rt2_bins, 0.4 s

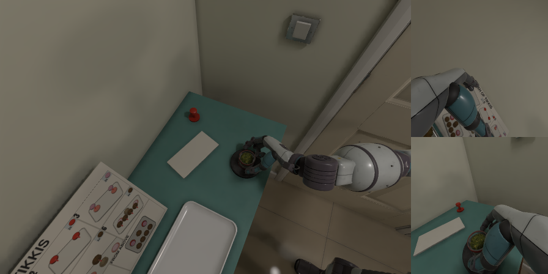R 612 -237 52, 61 30 -73, 45 -90 0, 52, tips 22 8 153, 22 107 155, 9 55 89. L 641 442 251, 60 -79 11, -78 -61 -14, 119, tips 21 13 152, 30 -130 154, 6 -130 154. Base. Camera 578 119 767, 26 -44 -86, -89 -45 -4

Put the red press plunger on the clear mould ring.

0 135 125 153 128 129 125 146 128 128 128 128 128 128 128 128 129 128 128 128 128 128 128 0 128 128 128 128 128 128 128 128 128 128 128 128
